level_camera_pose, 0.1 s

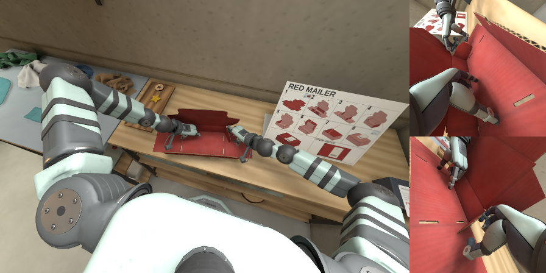R 129 647 347, -21 93 28, -53 -35 77, 27, tips 13 11 91, 13 65 91, 5 37 62, -8 34 55. L -70 670 357, 0 98 18, -99 3 -16, 58, tips 12 11 103, 13 -82 106, 5 -37 63, -8 -34 55. Base. Head 17 62. Camera 1462, 0 88 47, 100 0 0
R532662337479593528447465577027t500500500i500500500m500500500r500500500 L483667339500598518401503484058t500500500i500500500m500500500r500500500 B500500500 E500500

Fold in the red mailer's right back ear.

R522661337482593531454464581029i499504500 L481672339497599516401500484043t505488503i503507501 B500500501
